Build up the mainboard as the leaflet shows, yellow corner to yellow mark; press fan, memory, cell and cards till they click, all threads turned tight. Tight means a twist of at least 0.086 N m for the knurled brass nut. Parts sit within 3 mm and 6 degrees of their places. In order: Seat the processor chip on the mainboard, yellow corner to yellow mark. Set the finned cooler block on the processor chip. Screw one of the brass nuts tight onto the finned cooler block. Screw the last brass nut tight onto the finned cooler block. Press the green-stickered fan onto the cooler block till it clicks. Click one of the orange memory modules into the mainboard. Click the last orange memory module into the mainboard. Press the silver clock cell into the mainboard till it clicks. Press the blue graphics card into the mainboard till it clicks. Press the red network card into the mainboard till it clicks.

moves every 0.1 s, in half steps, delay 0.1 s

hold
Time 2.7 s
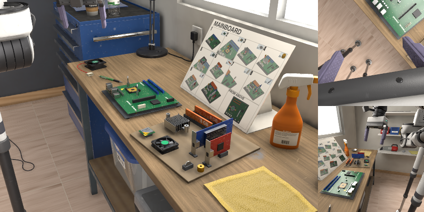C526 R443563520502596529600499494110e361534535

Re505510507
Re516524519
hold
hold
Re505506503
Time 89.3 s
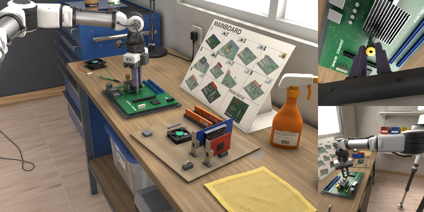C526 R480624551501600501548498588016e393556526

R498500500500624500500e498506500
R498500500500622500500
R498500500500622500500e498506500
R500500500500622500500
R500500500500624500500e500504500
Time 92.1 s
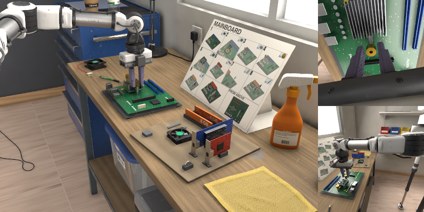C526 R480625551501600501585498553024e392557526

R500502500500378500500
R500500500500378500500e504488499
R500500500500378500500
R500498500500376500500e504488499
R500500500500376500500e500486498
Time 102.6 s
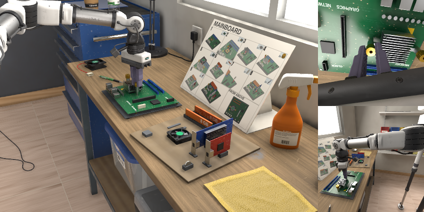C526 R480625551501600501434500575016e393553525

R500500498500620500500e496510501
R500500500500622500500
R500500500500622500500e498506500
R500500500500620500500
R500500500500618500500e498506500
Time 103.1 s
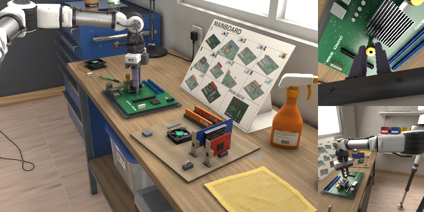C526 R480625551501600501534499594016e393556526

R500500498500612500500
R500500500500602500500e500504500
R500500500500590500500
R500500500500578500500
R500500500500566500500e500500500
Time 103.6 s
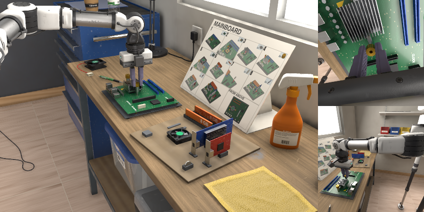C526 R480625551501600501595499531016e392558526

R500500498500558500500
R500500498500550500500
R500500498500542500500
R500500500500534500500
R500500500500526500500
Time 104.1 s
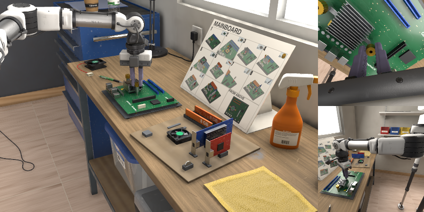C526 R480625551501600501599499486016e392559526

R500500500500516500500
hold
hold
R500500500500500500510
hold
hold
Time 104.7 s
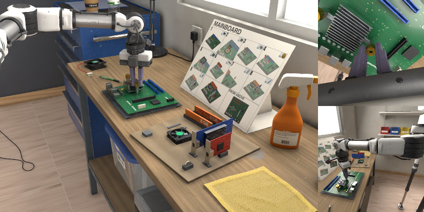C526 R480625551501600501597499477016e392559526

hold
hold
hold
R498486498504504499540
R499472492508510501540e491472498
R505464481512514500530
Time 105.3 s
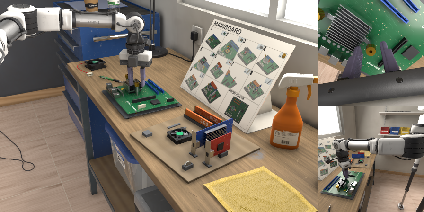C526 R480625551501600501597499477033e392559526

R512466467514518497500
R520474452517522495500
R527482438519524494500
R537490424519526492500e512482498
R543496413519528490500e520484498
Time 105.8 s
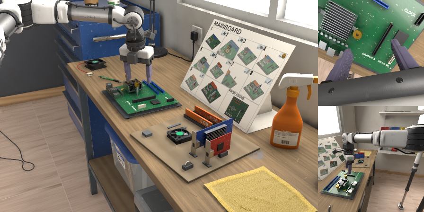C526 R483617541505599516592502460070e390552525

R548502406518530489500e522484498
R549508402516530487500
R553512399516530487500
R553514399516530485500
R553518399516532485500e553510498
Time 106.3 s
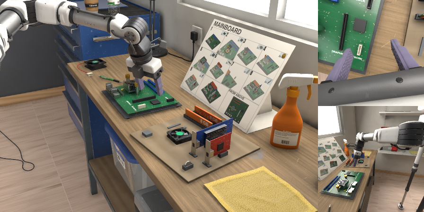C526 R495618516520594528578501438070e397550525

R553522399514530485500e562508495
R553524399511528484500
R549526403509526484500
R543524415508524486500
R539524424506520489500
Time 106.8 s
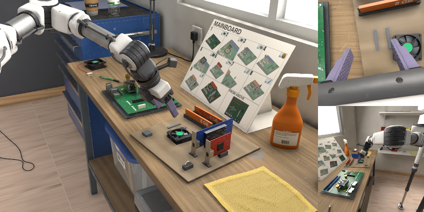C526 R509623490540586531560501420070e413554523

R531526437504516491500
R524524451504512491500
R513516473503508495500
hold
hold
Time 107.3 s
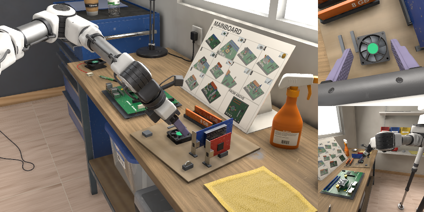C526 R516629476550581529549500413070e424560521

hold
hold
R500510500
R500520500
R500526500
R500522500
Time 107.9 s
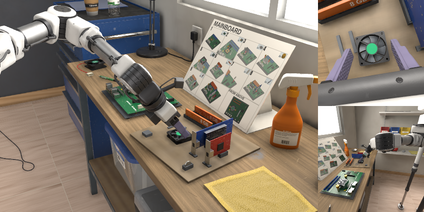C526 R516631476551581529549501413070e424561521

R500516500
R500512500
hold
hold
R500500500
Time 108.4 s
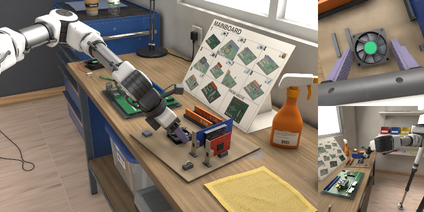C526 R516635476551581529549500413070e425563521

hold
R500500500500500500481
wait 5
R500500500500500500492
hold
hold
R498484509500494498500
R495468519499488496500
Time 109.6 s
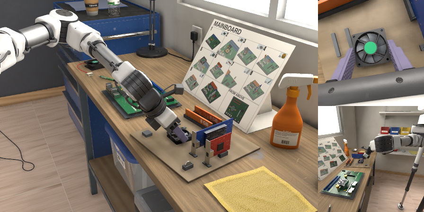C526 R516635476551581529549500413059e425563521

R486456537499478494500
R476456555499472496500
R467458577500464498500e455472512
R462462590500456498500e455472510
R456466602500450498500
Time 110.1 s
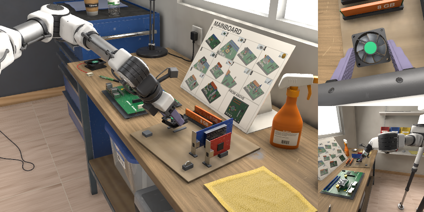C526 R512625487547580538565498424059e417559523

R450468605500448500500
R447472609502446502500
R447474609502444502500
R447480607500444502500
R446484605500444502500e472492503
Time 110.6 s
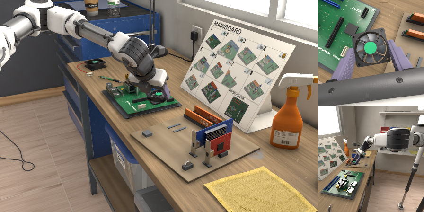C526 R499617514525580555592497462059e406555525

R446488605500444502500e478494502
R446490605500444502500e482496501
R446496604498446500500e484502501
R447500599498450500500e488502500
R452508590498454502500
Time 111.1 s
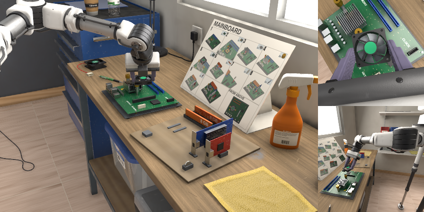C526 R485614542496581559599498511059e400554525

R457514577498460502500
R468522559500468500500
R475526541500476500500
R488520521500486500500
R495508507
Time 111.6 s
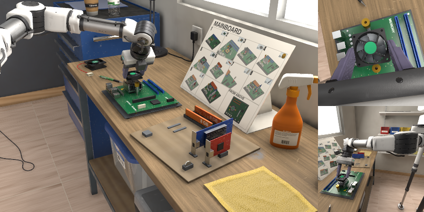C526 R475618560476581553590499543059e399558525

hold
R500498500
hold
R500506500
R500512500
